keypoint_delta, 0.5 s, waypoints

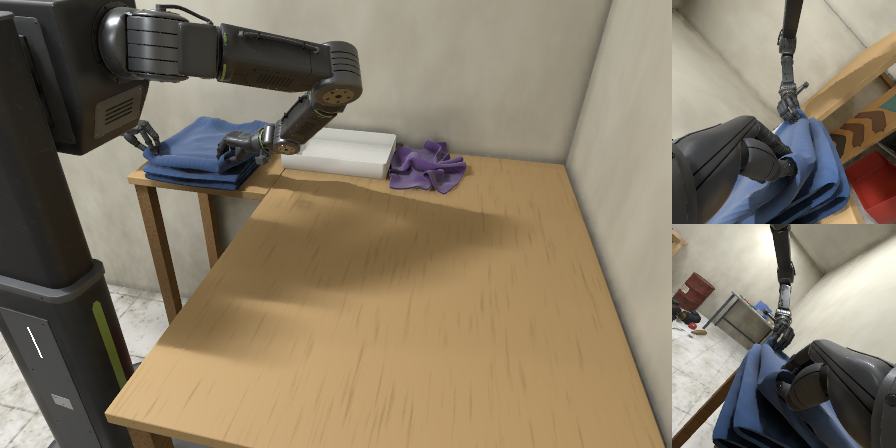R -284 542 1146, -52 83 21, -77 -56 30, 0, tips 14 40 101, 17 52 106, 2 50 105, -11 47 103, -24 46 92. L -491 541 1207, 56 83 -6, -82 56 9, 0, tips 13 -32 106, 18 -45 106, 4 -45 107, -11 -40 103, -24 -40 92. Base. Camera 612, 0 54 84, 100 0 0

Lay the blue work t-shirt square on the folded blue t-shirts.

R496496480t505527481i500474488m502488494r501497499l500500500 L495496479504498500497503500t507455469i496527485m501516491r500502499l500500500
